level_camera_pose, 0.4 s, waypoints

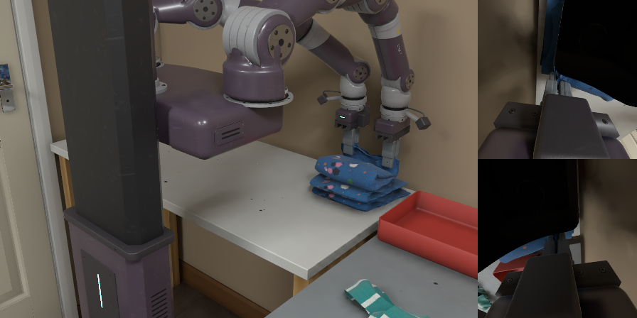R 393 530 1257, 3 100 3, 69 -4 72, 8. L 308 529 1343, 4 100 4, -69 6 -72, 8. Base. Camera 624, 0 38 92, 100 0 0
R598633564503600503569496572008 L577632586504600504431506428008 B500500500

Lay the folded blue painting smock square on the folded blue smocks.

R598636564504600504569494572006 L577636586504600505431506428000
